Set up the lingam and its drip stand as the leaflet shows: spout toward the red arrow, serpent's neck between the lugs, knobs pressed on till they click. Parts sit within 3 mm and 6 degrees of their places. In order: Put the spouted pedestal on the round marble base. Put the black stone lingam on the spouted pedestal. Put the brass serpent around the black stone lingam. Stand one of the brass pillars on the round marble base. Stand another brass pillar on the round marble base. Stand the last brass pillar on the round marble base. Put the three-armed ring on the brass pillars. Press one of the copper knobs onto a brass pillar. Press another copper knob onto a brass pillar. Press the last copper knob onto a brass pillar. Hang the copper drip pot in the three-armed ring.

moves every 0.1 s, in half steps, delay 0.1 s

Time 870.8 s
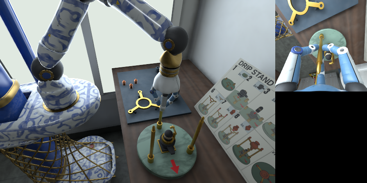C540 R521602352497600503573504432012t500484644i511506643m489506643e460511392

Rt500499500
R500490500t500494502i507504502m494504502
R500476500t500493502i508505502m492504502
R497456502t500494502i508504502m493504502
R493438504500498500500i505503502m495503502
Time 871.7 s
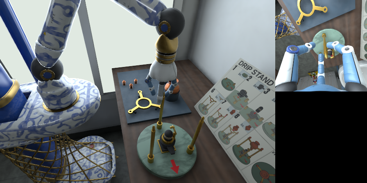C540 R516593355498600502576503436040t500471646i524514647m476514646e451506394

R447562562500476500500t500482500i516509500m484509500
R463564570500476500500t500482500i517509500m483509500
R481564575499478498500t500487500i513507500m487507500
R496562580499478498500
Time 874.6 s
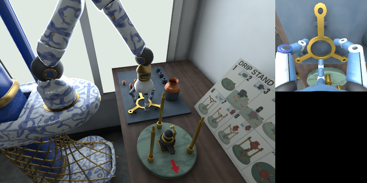C540 R506634388500600499594500466075t500455647i540523647m461522646e454511406

hold
Rt500522495i472484491m527485491
Rt500520495i474485492m525485492
Rt500519496i475486493m524486493
Rt500518496i476486493m523486493
R499496498t500517496i477487494m522487494
R499482498
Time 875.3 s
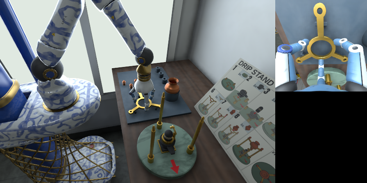C540 R506634388500600499594500466074t500456646i539523646m462522646e454511406

R500462500
R500438500
R502418499e451472492
R501402494
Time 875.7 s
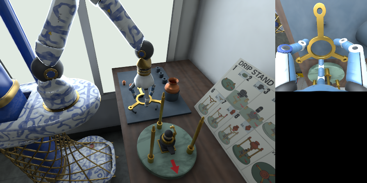C540 R506625388501600500594499466074t500456646i539523646m462523646e450507404

R502394492
R504390485
R506392479
R509396470
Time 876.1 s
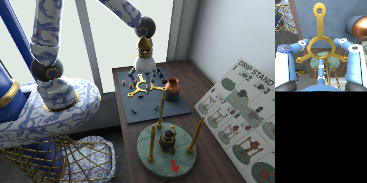C540 R506600385501600500594499466074t500455646i540523646m462523646e435499397

R512404456
R516422434499502503500
R521444416
R525464404500502500500
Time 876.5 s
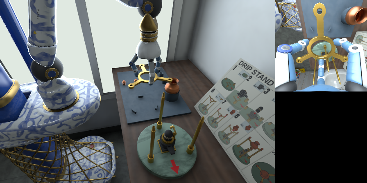C540 R509585375500600500594500465074t500455646i540523646m462523646e433498393

R529474399
R532478397
R536480399e569528492
R540482401498502501500
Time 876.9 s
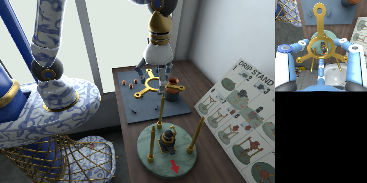C540 R514579354500600501594500465074t500455646i540523646m462523646e442501391

R540484406
R536494413
R530504430
R522514454
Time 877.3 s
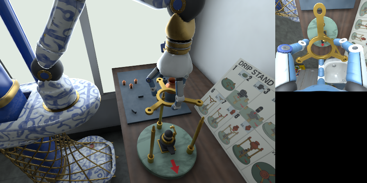C540 R522577335499600500593501464074t500456646i540523646m462523646e457509385

R511520476
R503516493
R500510500
R500504500
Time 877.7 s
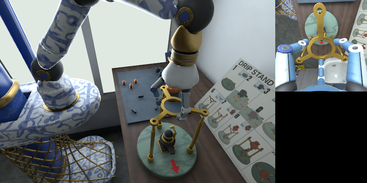C540 R524581330499600500593501464074t500456646i540523646m462523646e462512382

R500502500
hold
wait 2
Ri476488494
hold
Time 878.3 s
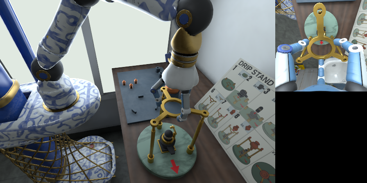C540 R524582330500600500593500464074t500456646i539523646m462523646e462512382

hold
R499502498501502497500
R499506498
R499506498
R500506500
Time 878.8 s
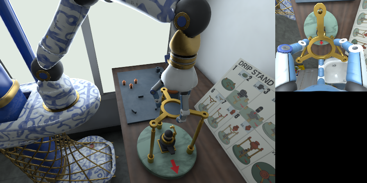C540 R524583330501600500593499463074t500456646i539523646m462522646e462512382

R498514501
R498520501
R500522500
R500520500
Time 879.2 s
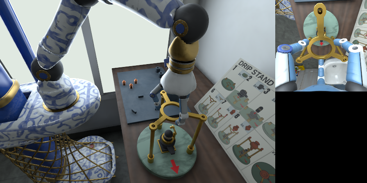C540 R524586330501600500593499463074t500456646i539523646m462522646e462512382

R500512500
R500504500
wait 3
R500500500t500509499i488494498m511493498
Rt500499500i500500501m500500501
Ri501500500m499500500
Rt500499500i501501500m499501500
Rt500498500i501501500m499501500
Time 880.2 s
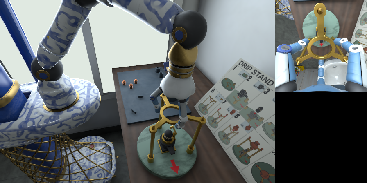C540 R524589330501600500593499463078t500454646i541524647m460523647e463513382

Rt500498500i502501500m498501500
Rt500491500i507504500m493504500
Rt500493500i506503500
hold
hold
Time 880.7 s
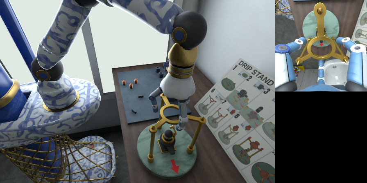C540 R524589330501600500593499463092t500446646i547527647m454527647e463513382

R500494500
R500482500
R500470500
R500460500
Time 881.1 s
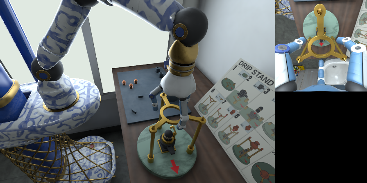C540 R524587330501600500593499463094t500446646i548528647m453528647e462513382

R500460500
R499468498
R499478498
hold
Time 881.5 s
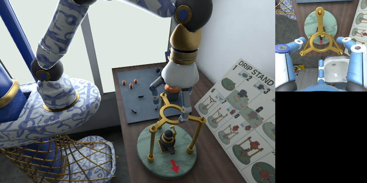C540 R524579330501600500593499463094t500446646i548528647m453528647e461511381

hold
hold
B496500500
B484499500
B468499501
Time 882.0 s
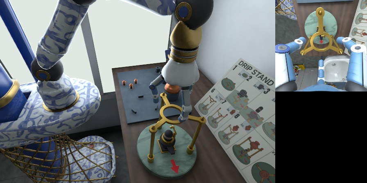C540 R524579330501600500593499463094t500446646i548528647m453528647e460511381

B455498502
B449498502
B449498501
B456498501
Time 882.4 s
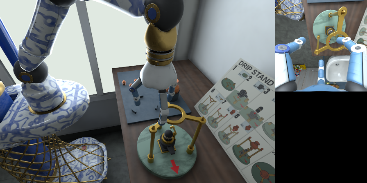C540 R507579326501600500593499463094t500446646i548528647m453528647e444511378

B469499501
B486499500
hold
hold
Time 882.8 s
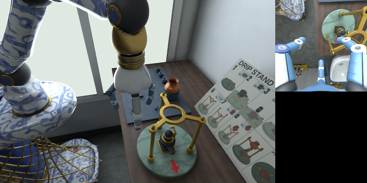C540 R494578324501600500593499464094t500446646i548528647m453528647e431511375

hold
hold
hold
R498508516502500499500t500503500i498499500m502498500
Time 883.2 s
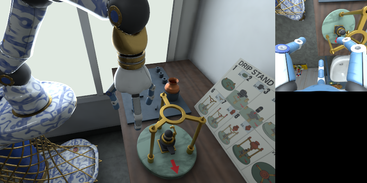C540 R495579323501600500593499464094t500446646i548528647m453528647e431511375

R494516535505498497500t500509500i493496500m507496500
R493524558507496493500t500512500i490494500m510494500
R490532574511494491500t500512500i490494500m510494500
R487538588514494488500t500511500i490494500m510494500
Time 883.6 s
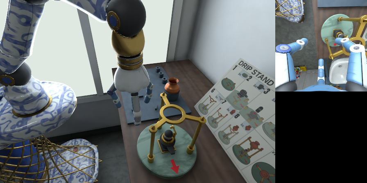C540 R494582330504600503594498465080t500453646i542524647m458524647e428509377

R487542595516492487500t500511500i489494500m510494500
R486544598517492486500t500512500i489494500m511494500
R485544599517492486500t500503500i496498499m504498499
R483544598519492485500t500511497i486492495m514492495
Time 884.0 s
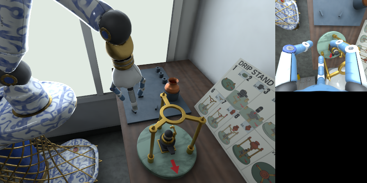C540 R492592353514598515595491470048t500469646i528517647m472516647e416502381

R485544597518492483500t500502500i496498500m503498500
R485544597518492483500t500506498i492495498m507496498
R485544599519492485500t500513495i484490493m516491493
R485544599519490485500t500498501i503501501m498501501
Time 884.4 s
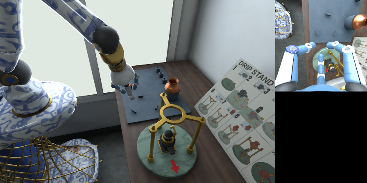C540 R490600371523594526595484473035t500474645i522513645m478513645e411500381

R485544597521490484500i507504503e501502509
R485546597521492484500
R486546598519492485500m495503502
R488546597516492484500
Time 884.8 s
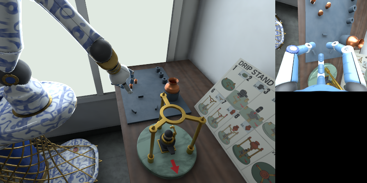C540 R487611395532585541594476477038t500472646i523513646m477513646e411501384

R488548594516492484500
R492546585516494487500
R496542573513494491500
R499532553510496493500
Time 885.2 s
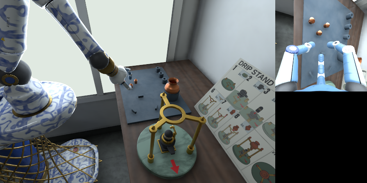C540 R485620412537578550593470479040t500472646i524514646m476514646e417503386

R503524534506498494500
R506514516504498495500
R504508507
hold
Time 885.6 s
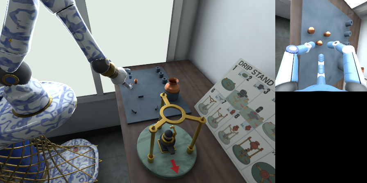C540 R486625421539574554592467480040t500472646i524514646m476514646e423507390

R501502502
hold
hold
hold
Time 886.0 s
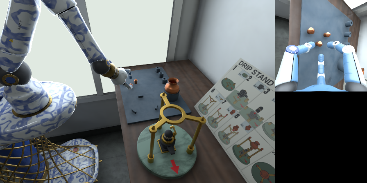C540 R486626421539574555592467480040t500472646i524514646m476514646e423508390

R503508505t500502500i498499500m502499500
R508520509500502500500t500503499i497498499m503498499
R513528516t500509497i489494496m512493496
R512532518t500504500i497498500m503498500
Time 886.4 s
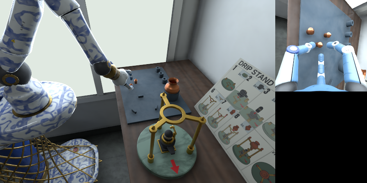C540 R487628422539574554592467479035t500474646i522512646m478513646e425509391

R510528515m501499501
R507520510t500501500i498499500m502499500
R503510505500500500500t500500501i501501501m499501501
Rt500503499i495498498m505497498
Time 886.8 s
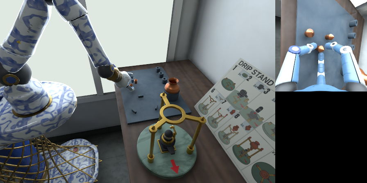C540 R489634425539574554592467479025t500479645i518510645m483510645e430513395

Rt500509497i489494495m511494495
Rt500501500i499499500m501499500
Rt500504499i495497498m506497498
Rt500511495i486492492m514492492
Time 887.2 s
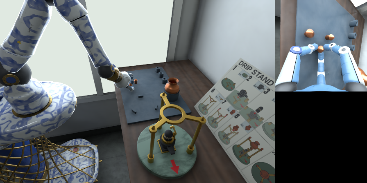C540 R489634425539574554592467479018t500482645i514508644m486508645e431514395

Rt500517492i480488487m520489487
Rt500515492
hold
hold
R500480500500502500500
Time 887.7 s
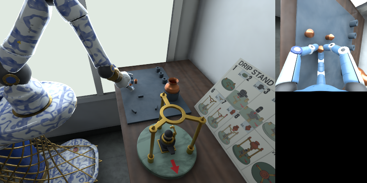C540 R489634425539574554592467479014t500484645i512507644m488507644e431514395

R502458499500504500500
R503432493500508500500
R507414488500512500500
R513402477500516500500
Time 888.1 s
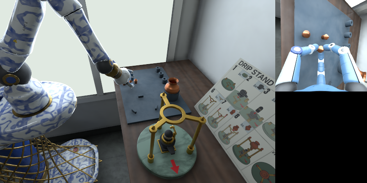C540 R490624424541574553591467475014t500484644i512507644m488507644e420506390

R522400464498518501500
R532406447498520501500
R538418434500520500500
R544432425500522500500
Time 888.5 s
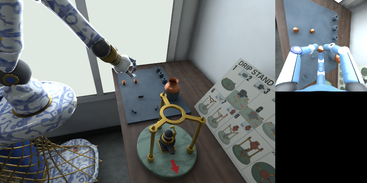C540 R494606417547575547588467465014t500484644i512507644m488507644e409500385

R547444416500522500500
R551456411500522500500
R553464407500522500500
R553466407498522501500
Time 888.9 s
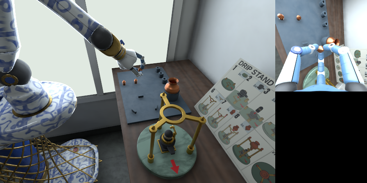C540 R503594399553575540581468452014t500484644i512507644m488507644e405498381

R553468407498522501500
R553468407500524500500
R553468407500524500500e532512501
R552468408499522498500e536514503
